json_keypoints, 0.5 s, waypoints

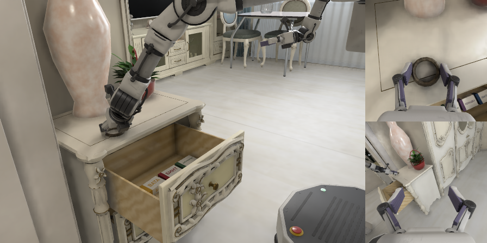R 597 -344 443, 65 75 -14, 70 -66 -28, 96. L 709 500 271, 69 -24 -68, -32 -95 0, 64. Camera -53 1012 687, 60 -68 -41, -76 -65 -3
{"right": {"points": [518.8, -433.8, 459.1, 556.5, -305.9, 459.2, 637.3, -382.4, 426.4]}, "left": {"points": [625.9, 528.0, 352.5, 695.6, 460.1, 270.8, 722.5, 539.4, 270.7]}}

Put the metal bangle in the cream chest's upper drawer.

{"right": {"points": [518.4, -433.8, 458.6, 556.1, -306.0, 458.6, 637.0, -382.4, 426.0]}, "left": {"points": [587.8, 513.4, 390.0, 659.1, 449.9, 308.5, 682.9, 519.8, 308.3]}}
